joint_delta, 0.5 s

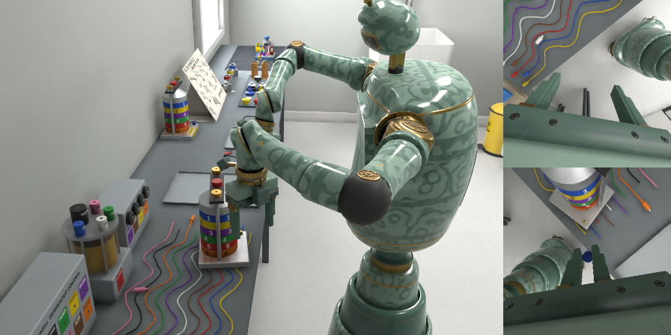R joints 105 37 -109 119 99 -66 43, 428 -74 218, 18 30 -94, 86 -51 0, 16. L joints 112 73 -101 120 134 -114 35, 384 344 285, -2 1 -100, -76 -65 1, 80. Torso joints 373. Base. Camera 273 1302 920, 11 -89 -45, -99 -11 -1

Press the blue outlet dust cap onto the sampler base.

R500498500500500500501485 L499502500499499500498500 B500509501
